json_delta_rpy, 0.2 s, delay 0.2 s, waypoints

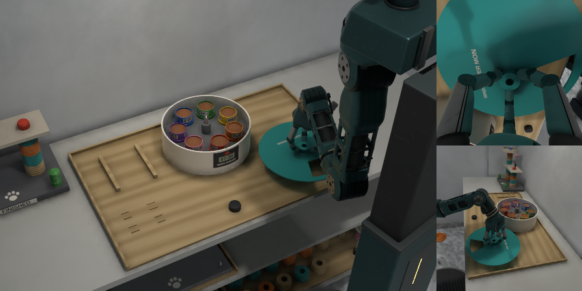R 349 -152 70, 0 0 -100, -74 67 0, 33, tips 0 -23 151, 21 12 151, -23 13 152. Base. Camera -566 960 1333, 57 -48 -67, -64 -77 0

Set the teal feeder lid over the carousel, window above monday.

{"arm": {"position": {"x": 34.8, "y": 27.3, "z": 92.6}, "rotation": {"roll": -0.1, "pitch": -0.1, "yaw": 0.9}, "grip": 0.13, "thumb": {"thumb_x": 0.0, "thumb_y": 24.6, "thumb_z": -12.9}, "index": {"index_x": -30.6, "index_y": -17.4, "index_z": -20.7}, "middle": {"middle_x": 32.5, "middle_y": -18.0, "middle_z": -21.0}}, "base": {"forward": -0.1, "left": 0.0, "turn_left": 0.0}}
